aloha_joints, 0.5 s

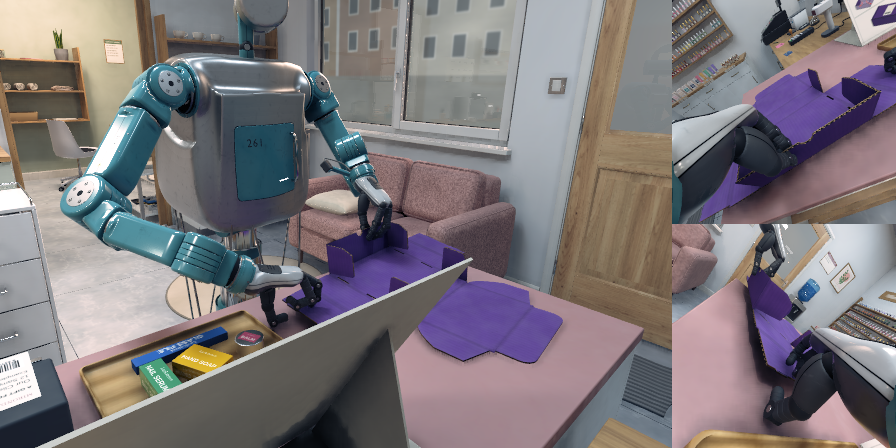R joints 25 44 -25 83 100 -52 -69, 503 -244 815, 18 33 -93, 46 81 37, 24, tips 16 20 107, 16 74 108, 6 43 74. L joints 33 17 -47 120 8 -93 59, 449 42 888, 0 -20 -98, -100 -2 0, 0, tips 15 -38 124, 21 -49 125, 6 -51 124. Torso joints 307. Base. Camera 1012 -741 1223, -62 72 -31, 76 65 2
[0.581, 0.290, -0.825, 2.096, 0.137, -1.630, 1.023, 0.00, 0.015, -0.038, 0.124, 0.021, -0.049, 0.125, 0.006, -0.051, 0.124, 0.438, 0.761, -0.430, 1.454, 1.747, -0.912, -1.204, 0.25, 0.016, 0.020, 0.107, 0.016, 0.074, 0.108, 0.006, 0.043, 0.074, 0.307, 0.000, 0.000, 0.000]

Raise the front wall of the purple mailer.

[0.582, 0.292, -0.824, 2.096, 0.144, -1.627, 1.017, 0.00, 0.021, -0.077, 0.101, 0.018, -0.022, 0.108, 0.005, -0.039, 0.117, 0.452, 0.736, -0.468, 1.469, 1.709, -0.880, -1.168, 0.25, 0.016, 0.019, 0.107, 0.016, 0.074, 0.107, 0.007, 0.044, 0.073, 0.306, 0.000, 0.000, 0.000]
